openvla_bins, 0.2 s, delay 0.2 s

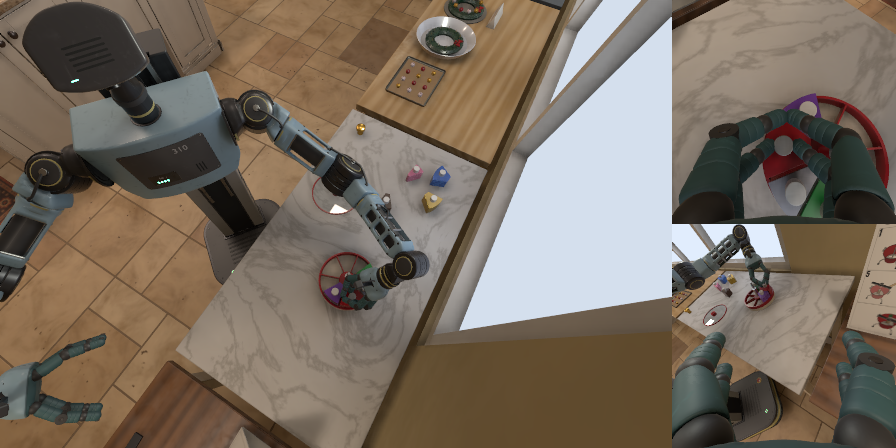R -461 292 573, 82 4 57, 2 100 -9, 112, tips 19 -66 131, 19 66 131, -19 66 131, -19 -66 131. L 37 204 841, -64 49 60, -32 -87 37, 0, tips 19 9 128, 19 -4 127, -19 -16 130, -19 16 131. Base. Camera 946, 1 -39 -92

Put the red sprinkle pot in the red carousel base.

128 128 128 128 128 128 255 128 128 128 128 128 128 128 128 128 128 128 128 128 128 128 128 128 128 70 128 131 129 128 123 129 128 123 129 128 134 129 128 128 128
